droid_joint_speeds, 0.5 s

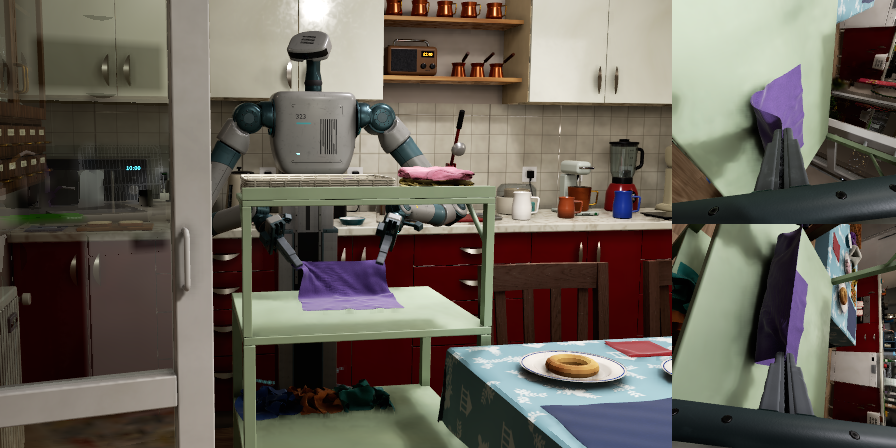R joints -2 32 -29 127 -164 53 -57, 523 -128 900, 69 43 -58, 64 1 77, 2. L joints 6 41 -42 127 10 -50 139, 521 134 900, 69 -43 -58, 64 0 77, 2. Torso joints 840. Base. Camera 2793 -467 1301, -97 20 -12, 20 98 1

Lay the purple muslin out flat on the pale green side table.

[-0.37, -0.21, 0.25, -0.07, 0.02, -0.25, -0.42, 1.00, -0.30, -0.04, 0.06, -0.07, -0.32, 0.26, 0.03, 1.00, 0.000, 0.000, 0.000, 0.000]
